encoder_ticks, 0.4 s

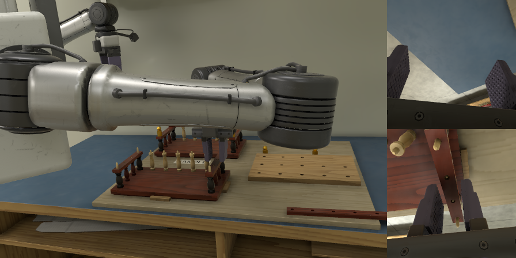R joints 81 35 -88 121 82 -91 41, 413 -100 98, -1 0 -100, 71 -70 0, 25. L joints 153 85 -127 129 111 -106 46, 321 404 292, 0 0 -100, 0 -100 0, 94. Torso joints 261. Base. Camera 24 -777 379, 43 86 -26, 88 -46 -8
2967,2444,1050,3426,2984,1008,2510,25,3785,3010,603,3518,3306,839,2568,94,261,0,0,2048

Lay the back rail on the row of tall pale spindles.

2984,2511,1065,3409,3008,1005,2317,25,3785,3010,603,3517,3306,838,2568,94,261,0,0,2048
